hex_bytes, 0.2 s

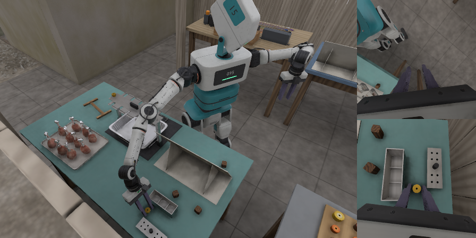R -162 1074 444, 28 93 -25, -68 0 -74, 35. L 613 792 980, 0 100 0, 99 0 13, 38. Base. Camera 1091, 0 70 71, 100 1 0

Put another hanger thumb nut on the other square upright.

7FB803800800800800FF6800800800800800800B32800800800
